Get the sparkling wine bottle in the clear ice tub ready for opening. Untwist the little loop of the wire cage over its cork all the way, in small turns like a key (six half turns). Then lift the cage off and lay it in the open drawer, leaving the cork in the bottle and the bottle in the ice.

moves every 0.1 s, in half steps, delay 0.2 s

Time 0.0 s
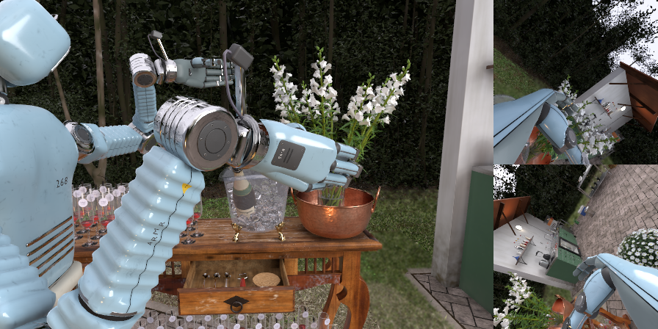C510 R522510381503492600592538500108t516523626i525655627m507655627r489656622l472656603e442561325 L485465498593496464464499407108t516477626i525345627m507345627r489344622l472344603e409519526

hold
R500494500 L498494501e515508495
R497480499e497478492 L498480501e540512482
R497462499e494460489 L497464499e556504472
R497452499e495448491 L497452499e561494467
R498446501e497444491 L499446498e563484462
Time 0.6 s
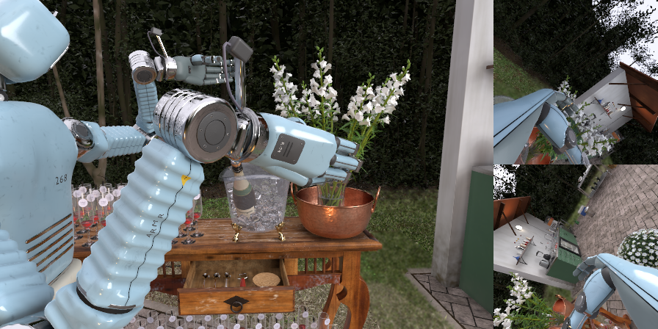C510 R522507381503492600592538500108t516523626i525655627m507655627r489656622l472656603e442559325 L485462498593496464464499407108t516477626i525345627m507345627r489344622l472344603e413520524

R500450500e497448492 L501450497e557480462
R502458499e496454495 L502458499e543482464
R500462500e494456496 L500460500e543486460
R500466500e492460494 L500466500e547490452
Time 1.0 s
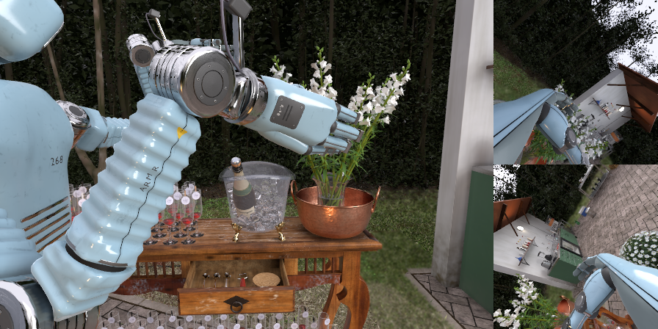C510 R522496381503492600592538500108t516523626i525655627m507655627r489656622l472656603e441547323 L485450498593497464464499407108t516477626i525345627m507345627r489344622l472344603e426517517

R499480498e490470495 L502478499e546502448
Re492488496 L502494499e536510458
Le518508479
hold
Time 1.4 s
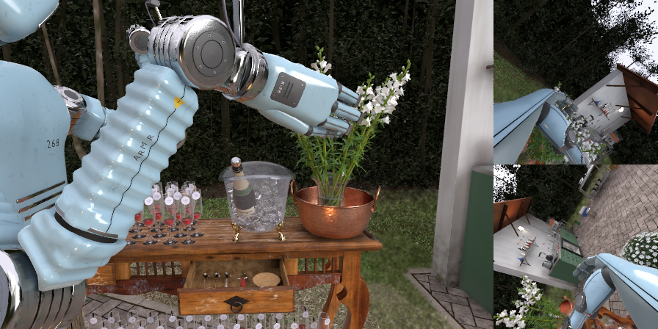C510 R522490381503493600592538500108t516523626i525655627m507655627r489656622l472656603e440539322 L485444498593497464464499407108t516477626i525345627m507345627r489344622l472344603e435515507

hold
hold
R500498500 L499498498m500501500
Li498500500m499517502r500508502l500501501
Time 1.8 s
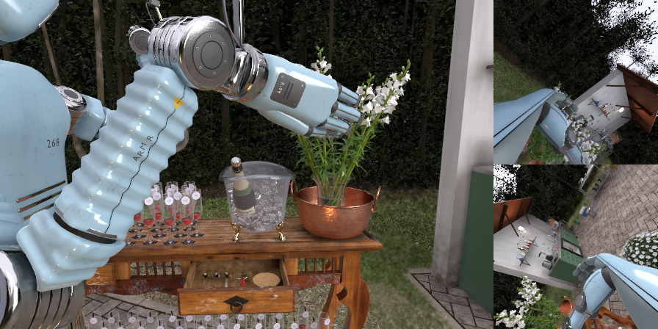C510 R522490381503492600592538500108t516523626i525655627m507655627r489656622l472656603e439539321 L485445498593496464464499407108t516477626i525345627m507345627r489344622l472344603e438516504

Li494500500m498547495r499536503l502522513
Li492500500m500575471r500573484l506564512
Lm502567455r501579460l508589482
Lr501555449l505569451
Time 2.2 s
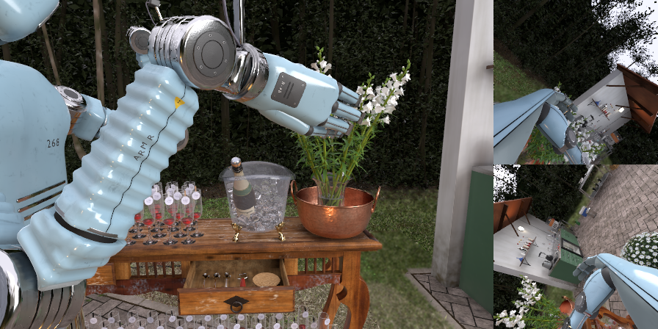C510 R522490381503492600592538500108t516523626i525655627m507655627r489656622l472656603e440538321 L485445498593496464464499407100t516477626i521345627m505377627r488366626l473356612e438516504

Li499500500m501512480l501532451
Lm500503493r501505488l501505471
Lr501501497l502501494
Rt501501500i500501500 Lr501500497l501500497
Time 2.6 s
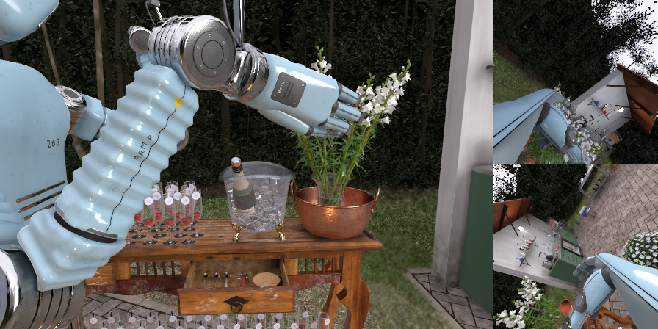C510 R522490381503492600592538500108t516523626i525655627m507655627r489656622l472656603e440538321 L485445498593496464464499407073t516477627i517345627m507430584r490436575l478439569e438516504

Rt523513502i501512495m500507500r500502500 Lr500501497l501500498
Rt553545492i502524488m499527494r499513496l498503498 Lr500500497l501500497
Rt562575468i503541468m499543484r496527489l494506494
Rt535591443i503537465m498545477r494538477l488513485
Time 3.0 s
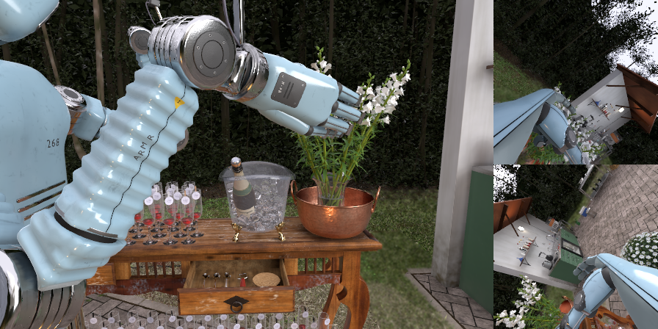C510 R522490381503492600592538500108t528529628i525662625m507659627r489657622l472656603e440538321 L485445498593496464464499407072t516477626i516345627m507431581r491437572l479439564e438516504

Rt495578442m499535473r493534474l485520472
Ri501509487m499520479r495523476l489515478
Rt479520485i501502497m500506491r498508490l495506491
Rt490504500i501495508m500486515r500498503l498502497
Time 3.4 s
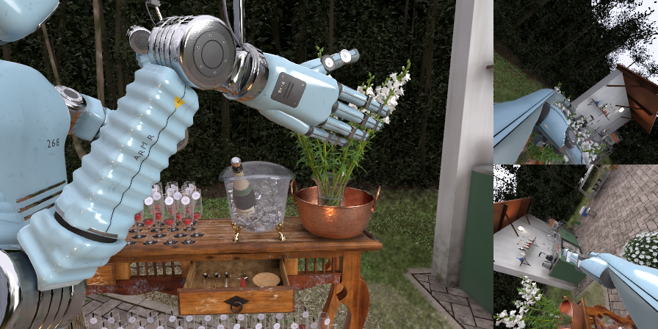C510 R522490381503492600592538500064t575628570i529703589m505712601r482699597l460670587e440538321 L485445498593496464464499407072t516477626i516345627m507431581r491437572l480439563e438516504

Rt492495511i502485521m500422544r502462533l501485516
Rt488488518i502470534m501364514r507392534l510434531
Rt479484519i503475526m501368457r509363481l520392503
Rt480489511i502483515r507396439l518404461
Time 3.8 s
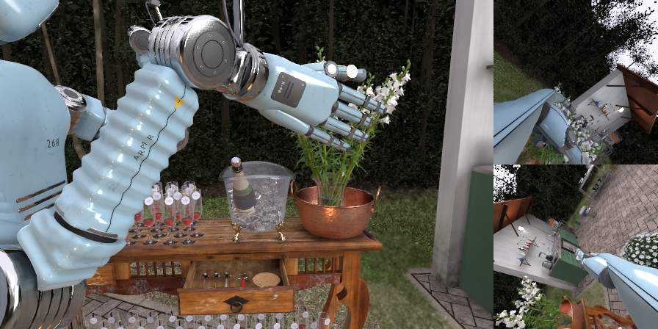C510 R522490381503492600592538500031t558635569i530695602m505671631r482684613l458665592e440538321 L485445498593496464464499407072t516477626i516345627m507431581r491437572l480439563e438516504

Rt487494504i500488508l514450444
Rt495495504
Rt497497503m500500493l501499491
R498500505499498498500m500500494r500500497l500500497 L499504503501498502500t500493500i500509500
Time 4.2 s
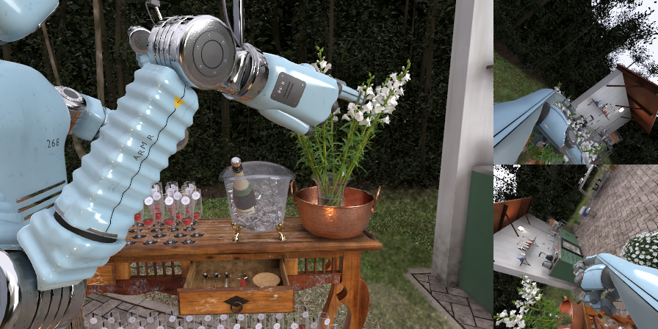C510 R522490381503492600592538501000t537622584i532670624m506563575r490558567l478558564e440538321 L485445498593496464464499407072t516477626i516345627m507431581r491437572l480439563e438516504

R491506522497494497500l501500497 L499518509504494505500t500491502i500512500
R485512543492488494500t500499499 L501536516508490512500t500489500i500512500
R478516565489480491500 L503556527512486517500t500490500i500512500
R472518579485476488500 L503568533513480521500t500488500i500512500
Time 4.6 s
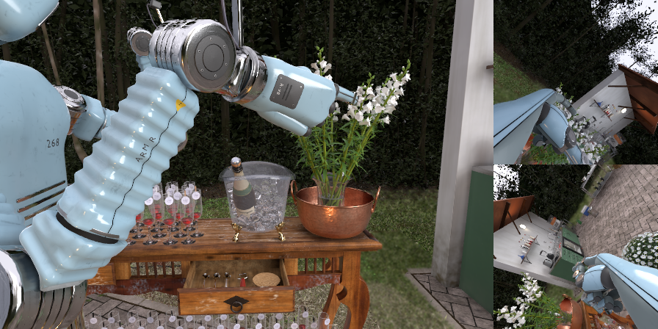C510 R521491384499494600593537503000t534619587i532667626m506562569r490558563l478558558e440539322 L485448499594500467467500406061t516470627i517355627m507431581r491437572l480439563e437517505

R469520589485474486500 L503574533517478524500i500512500e450534526
R468522591485472486500 L505576532517478524500i500512500e445532525
R468522591485472486500 L505580534517478524500t500495498i499512500e446530521
R468522591483472487500 L503580535517478526500t500494500i500512500
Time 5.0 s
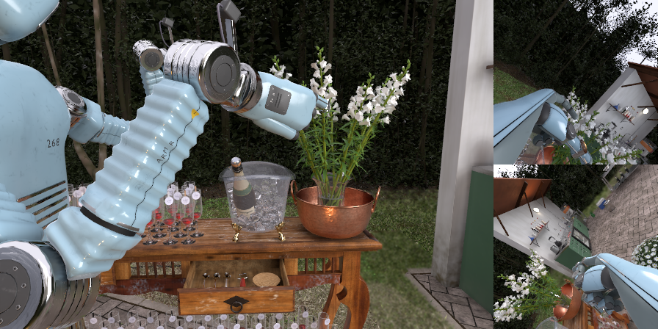C510 R514496401481506598594529516000t535619586i532667626m506562569r490558562l478557557e441540326 L486463506597518482481506402043t516460628i517369627m507431581r491437572l480439563e428524509

R468522591483472487500 L501586534517480526500t500488500i500512500
R468522591485472486500 L496590533517482524500t500488500i500512500e437532513
R468522591485472486500 L492594532516484522500t500488499i500512500e429534514
R466522594482472485500 L487594530517488519500t500488499i500505500e423534509
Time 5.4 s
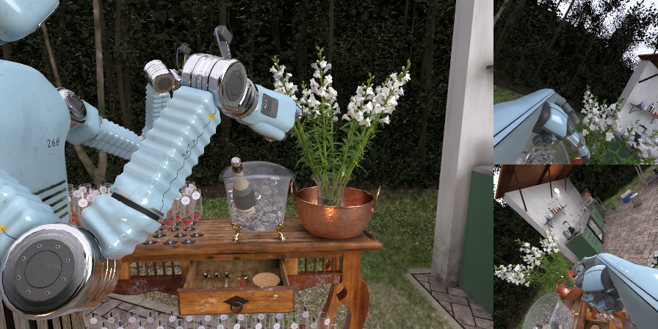C510 R506502421462521590592523533000t535619586i532667626m506562569r490558562l478557557e445539334 L487483515593537501494517402027t517451628i516384627m507431582r491437572l480439563e416531513

R466522594482472485500 L481596525517492519500t499488499i500504500e415536506
R466522592483474487500 L474596522517496518500t499489500e406532503
R466522592485474486500 L468596519513500514500t499489499e398528499
R466520594485474486500 L463596517513502513500t499496502i500503500m500501499r500500499l500500499e392522494
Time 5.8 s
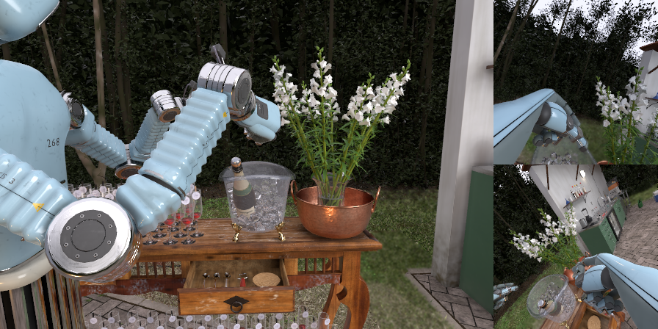C510 R498507441447536577585518550000t535619586i532667626m506562569r490558562l478557557e450535343 L483505522586550514499529404010t517437627i516392627m507431581r491437572l480439563e399539515

R465520596483472487500e526456550 L461596515512506511500t499501500i500501500m500501500r499500500e387514492
R463522595483472487500e532436538 L460594514512508511500t498499500i500501500l501500500e388506487
R465522594485474486500e530424538 L458594512512508511500t498497498i500502500l501500500e395498483
R466520594485474486500e521432556 L460592512511508509500t499494497i500503499m501500497r500500498l501500498e407494481
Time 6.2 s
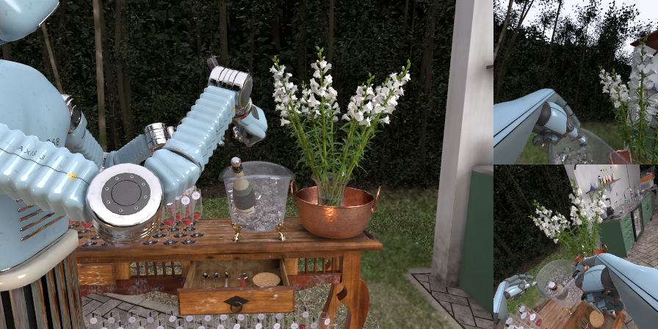C510 R489513461437551558574517565000t535619586i532667626m506562569r490558562l478557557e455528355 L475526526581556517493539408002t518432628i516393627m507432582r490437571l479439562e375544514

R466520594484474484500e508446580 L470588510511508509500t499498501i500501500m500499499r500499500l501500500e430496481
R468524591485476486500 L485570507509506508500i500502500m500500497r500500498l501500498e463500485
R475530582488480489500 L511536501m500501496r500500497l501500497e502508495
R485534567493486492500e487472568 L526510495501500502500t498502500i500503500m500500499r500500499l501500500e528512501
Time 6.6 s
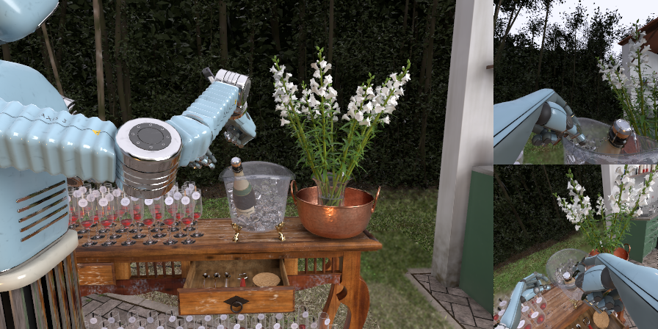C510 R481519481433564537561518577000t535619586i532667626m506562569r490558562l478557557e460514368 L467546528578560518485546413000t518428628i516394627m507431581r490437571l479439562e355543510

R498532543e493480541 L521500493t498504499i500499500m500498501r500500502
R503526522499500498500e496486514 Lt497506500m501498501
R503514508 Lt498502499l501500502
hold
